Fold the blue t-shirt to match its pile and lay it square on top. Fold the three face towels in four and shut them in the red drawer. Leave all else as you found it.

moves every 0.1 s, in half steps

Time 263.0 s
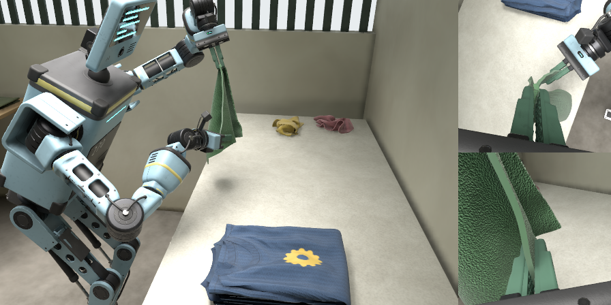C524 R499629576568522570572496431003e428649475 L491569584528585456405531499005e459571664

R497502490494500501500 L500502502498500500500
R493502481488498504500 L499506504496500501500
R491500477484496504500 L499508506496500501500
R491500477484496504500 L499508506496500501500
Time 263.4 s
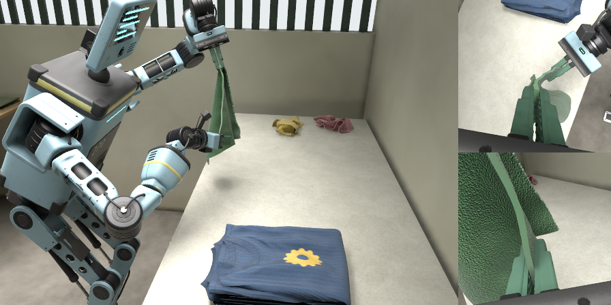C524 R498629572567528569573493432003e428645472 L491570585528584454405531498005e459573666

R490500473482496504500 L501508506494502501500
R488498471480494505500 L501510506494502501500
R487496467476494505500 L499512506494500501500
R487494463475494508500 L499514508494500501500
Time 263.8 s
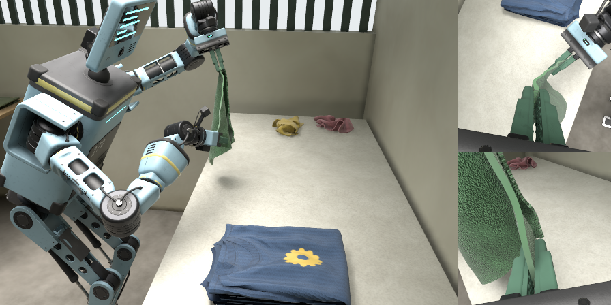C524 R495629566563540566576486437003e429636466 L491572586528582451405530496005e459576669

R485490462473494508500 L499518508492500501500
R484488460471494508500e505438475 L499518508490500501500e494518527
R484486458467492509500 L499520508490502501500
R484482458467492509500 L499520510490502501500
